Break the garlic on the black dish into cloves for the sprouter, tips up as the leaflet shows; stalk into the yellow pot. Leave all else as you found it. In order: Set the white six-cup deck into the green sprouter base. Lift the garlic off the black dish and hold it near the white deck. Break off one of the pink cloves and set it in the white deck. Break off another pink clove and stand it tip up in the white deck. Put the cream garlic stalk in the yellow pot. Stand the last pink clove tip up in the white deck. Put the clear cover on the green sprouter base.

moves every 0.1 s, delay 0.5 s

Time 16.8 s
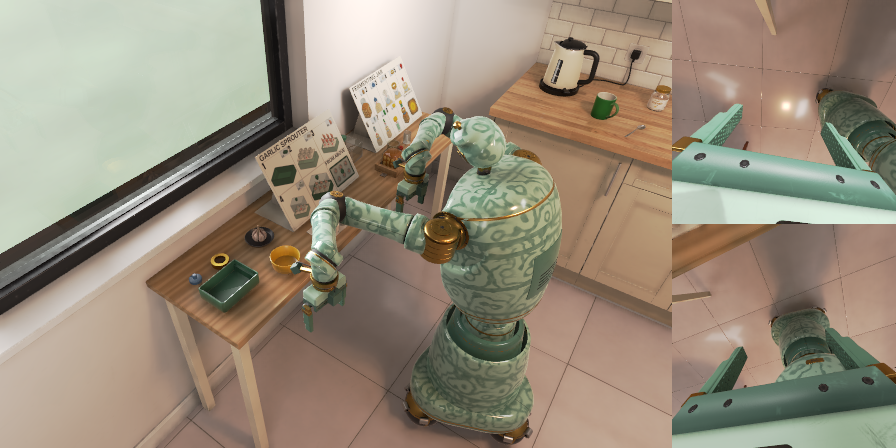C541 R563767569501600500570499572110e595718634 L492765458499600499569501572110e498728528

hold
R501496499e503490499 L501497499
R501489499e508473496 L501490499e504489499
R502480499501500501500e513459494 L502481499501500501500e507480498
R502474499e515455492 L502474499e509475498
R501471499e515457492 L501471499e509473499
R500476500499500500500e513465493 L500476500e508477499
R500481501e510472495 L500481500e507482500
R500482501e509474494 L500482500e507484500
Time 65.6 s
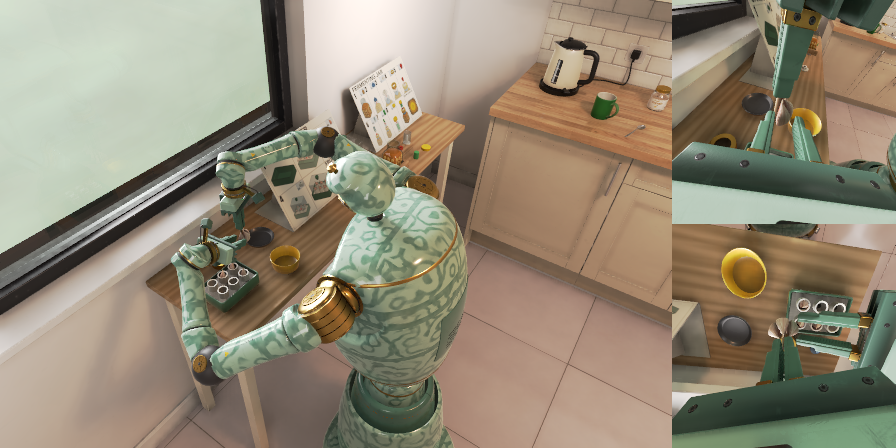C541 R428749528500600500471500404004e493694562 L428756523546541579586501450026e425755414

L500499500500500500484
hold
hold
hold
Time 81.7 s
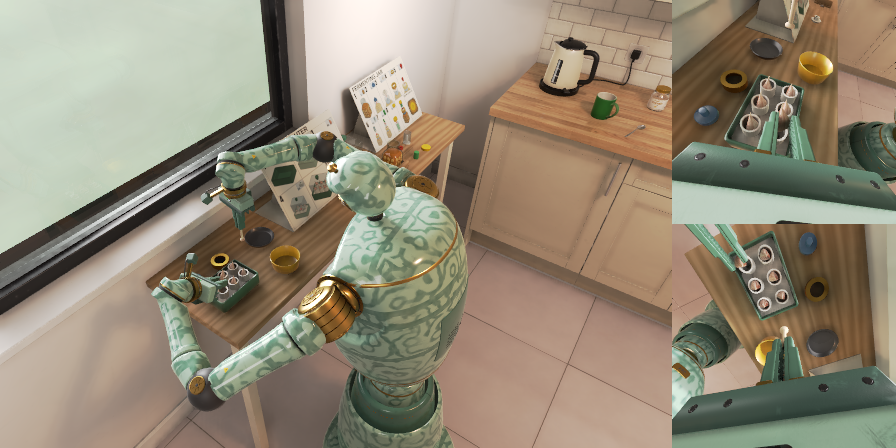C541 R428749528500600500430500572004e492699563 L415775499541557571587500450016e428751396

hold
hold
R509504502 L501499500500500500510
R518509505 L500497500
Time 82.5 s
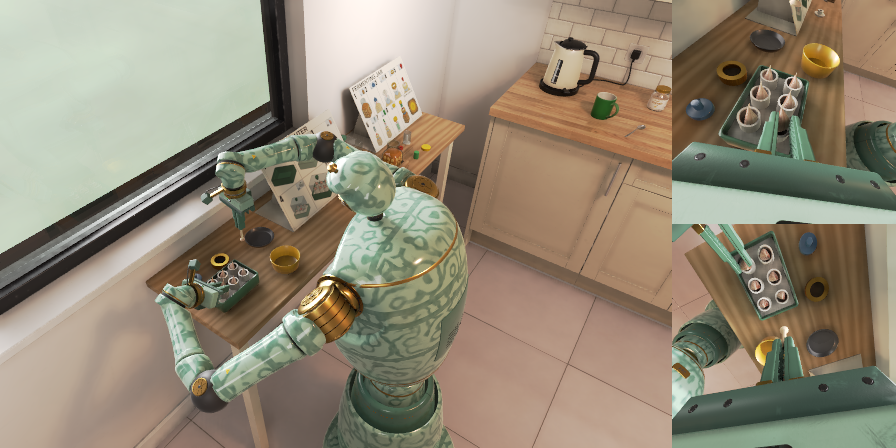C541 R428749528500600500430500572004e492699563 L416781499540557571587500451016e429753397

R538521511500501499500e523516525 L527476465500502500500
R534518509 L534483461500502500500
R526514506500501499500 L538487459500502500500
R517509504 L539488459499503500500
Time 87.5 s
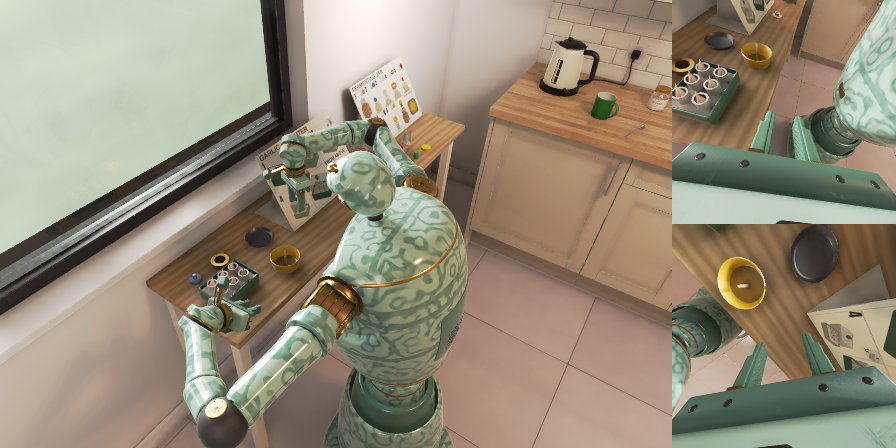C541 R468756563500600500449500586050e532707597 L445760462543558569585500447026e447715358

B508444487
B508438486
B508434486
B509431485
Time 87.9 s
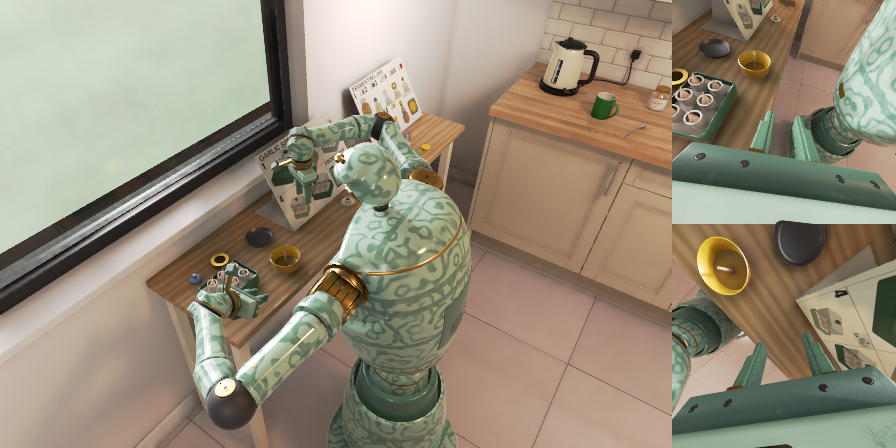C541 R475756575500600500450500587050e538707606 L449760475544558568584500446026e450715368

B510431485
B509432485
B508434486
B508439487
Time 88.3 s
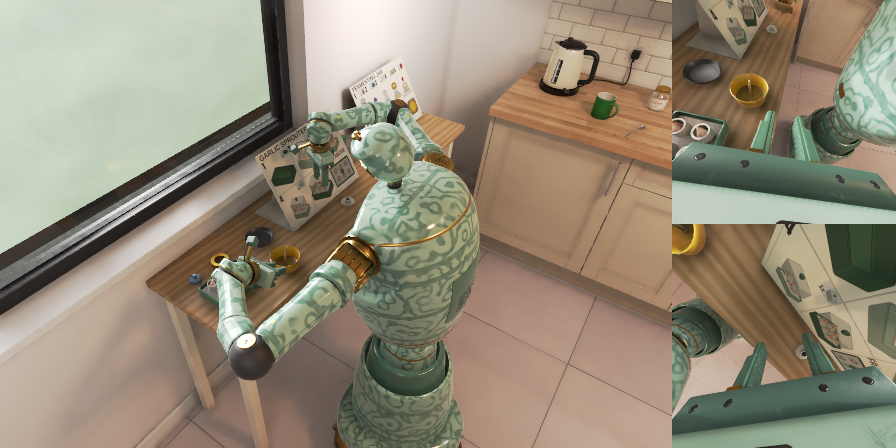C541 R490756600501600500454500589050e553707628 L460760501547558567582500442026e456715393

B508444488
B507451489
B506459491
B504468493
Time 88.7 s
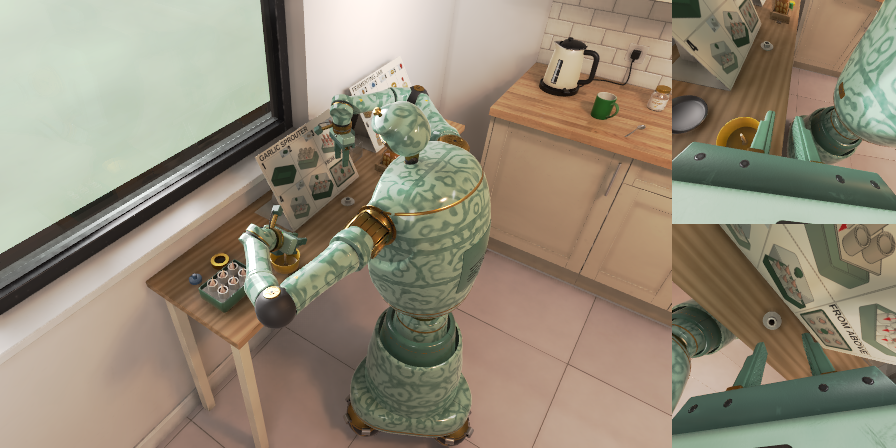C541 R508756630500600500458500591050e573707654 L475760532550558564579500439026e466715424

B503478495
R500499498 B502488497
hold
hold
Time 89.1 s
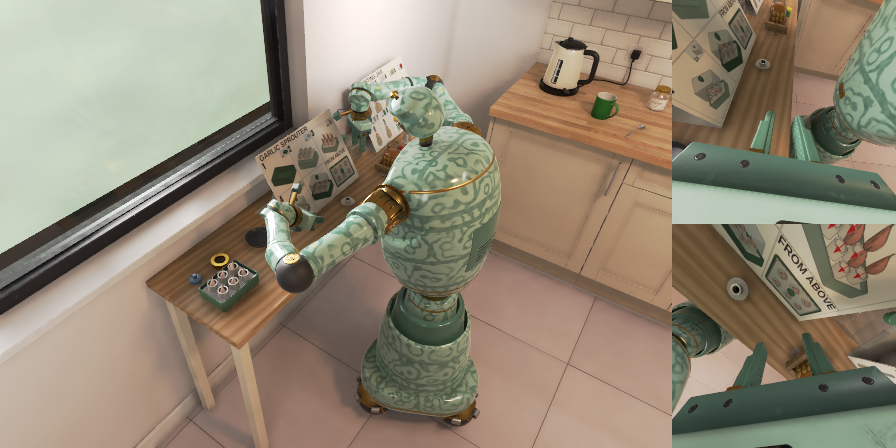C541 R524756652500600500461500592050e590707675 L487760555552558563577500436026e475715449

hold
hold
hold
hold
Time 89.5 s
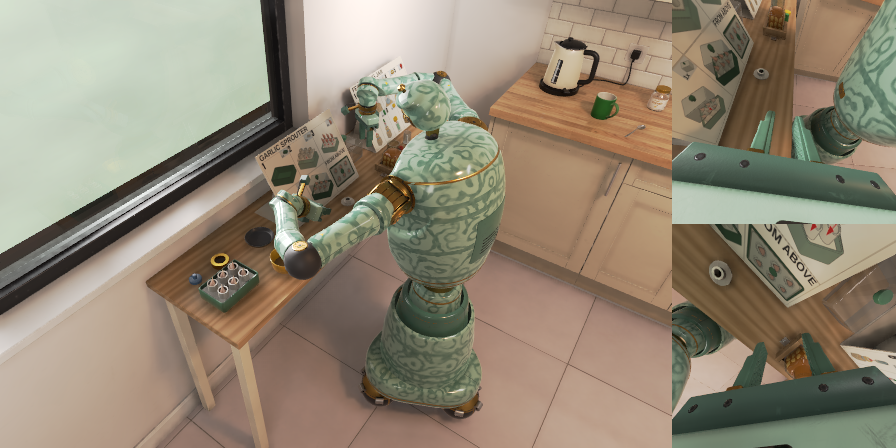C541 R530756660500600500462500593050e598707684 L492760564553558562576500435026e479715460

hold
R501500510
R501502523
R501503536
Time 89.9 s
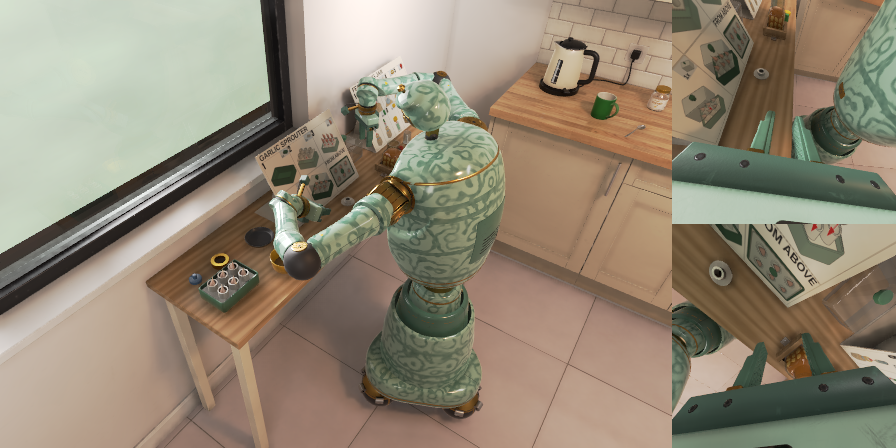C541 R530756660500600500462500593050e598707684 L492760563553558562576500435026e479715460

R500504544
R497505549
R492506549501500501500
R481508544
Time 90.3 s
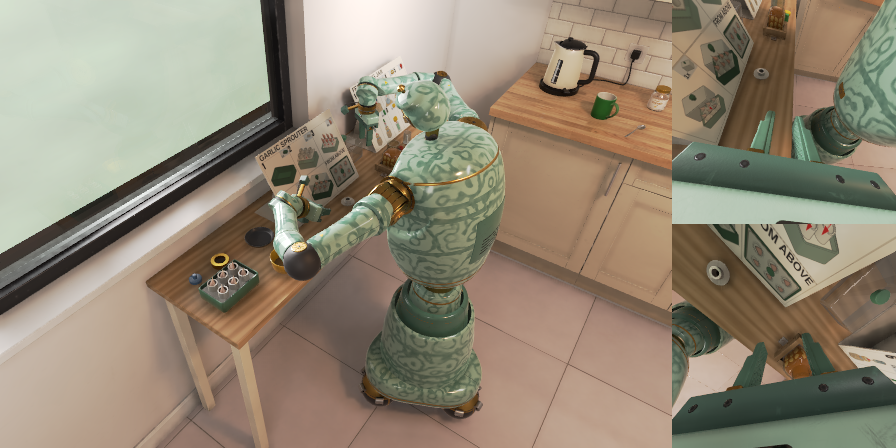C541 R530756662500600500462500593050e599707684 L491760563553558562576500435026e479715460

R470510538
R465511532
R466510526
R473507519
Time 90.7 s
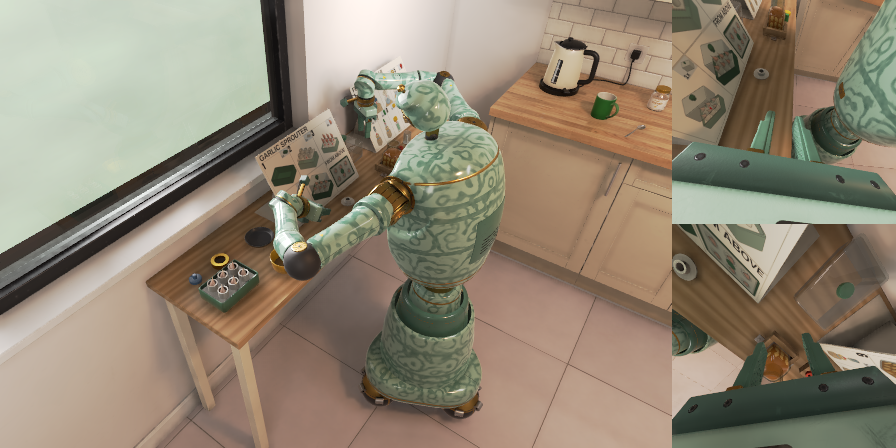C541 R529758681501600499462501593050e602707685 L491760563553558562576500435026e479715460

R482505513
R491503506
hold
hold
